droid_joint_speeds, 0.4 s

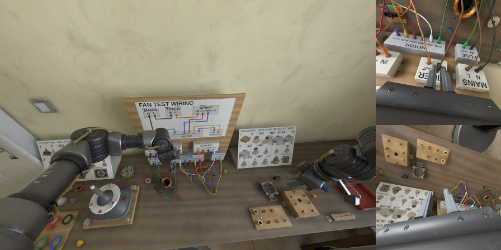R joints 75 89 -79 138 -77 -6 110, 325 -448 352, 17 10 -98, -48 88 1, 28. L joints 73 10 -99 90 -68 -49 161, 582 57 227, 55 -1 -84, 4 100 1, 11. Torso joints 920. Base. Camera 134 -7 863, 74 -6 -67, -7 -100 0

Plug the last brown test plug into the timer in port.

[0.00, 0.00, 0.00, -0.01, 0.00, 0.00, 0.00, 0.75, 0.02, 0.01, 0.04, -0.01, -0.04, 0.01, 0.06, 1.00, 0.000, 0.000, 0.000, 0.000]
